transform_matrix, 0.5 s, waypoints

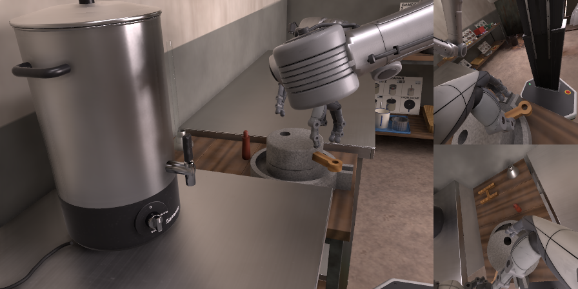R 490 -89 1012, -19 88 -44, 62 -24 -75, 104, tips 9 -10 133, 25 113 135, 7 113 136, -11 43 72. L 392 38 946, -8 12 -99, 63 77 4, 47, tips 13 -19 133, 26 -82 135, 7 -82 135, -11 -44 71. Base. Camera 403 975 1366, 26 -87 -42, -96 -27 -5
right matrix: 0.758 0.622 -0.194 0.490 0.418 -0.236 0.877 -0.089 0.500 -0.747 -0.439 1.012; gripper: 0.104; thumb: 0.009 -0.010 0.133; index: 0.025 0.113 0.135; middle: 0.007 0.113 0.136; ring: -0.011 0.043 0.072
left matrix: -0.769 0.634 -0.083 0.392 0.623 0.772 0.122 0.038 0.141 0.042 -0.989 0.946; gripper: 0.047; thumb: 0.013 -0.019 0.133; index: 0.026 -0.082 0.135; middle: 0.007 -0.082 0.135; ring: -0.011 -0.044 0.071
base: 0.000 0.000 0.000

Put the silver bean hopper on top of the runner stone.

right matrix: 0.758 0.622 -0.194 0.489 0.418 -0.235 0.878 -0.090 0.501 -0.747 -0.438 1.013; gripper: 0.103; thumb: 0.008 -0.010 0.133
left matrix: -0.769 0.634 -0.082 0.391 0.624 0.772 0.122 0.037 0.141 0.043 -0.989 0.946; ring: -0.011 -0.044 0.070
base: -0.014 -0.041 0.202
